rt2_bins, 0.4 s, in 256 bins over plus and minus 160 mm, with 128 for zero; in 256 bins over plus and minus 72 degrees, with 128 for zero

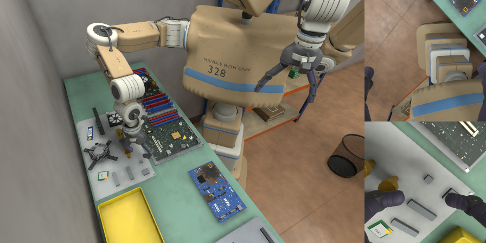R 415 -282 48, -1 1 -100, 15 99 1, 45, tips 0 -31 130, 0 30 130. L 279 153 352, 0 0 -100, 0 -100 0, 126, tips 0 75 146, 0 -74 147. Base. Camera 837 0 719, -68 -18 -71, -29 96 3

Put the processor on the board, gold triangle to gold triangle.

0 186 70 124 128 128 60 164 128 128 128 128 128 128 128 128 128 128 128 128 0 128 128 128 128 128 128 128 128 128
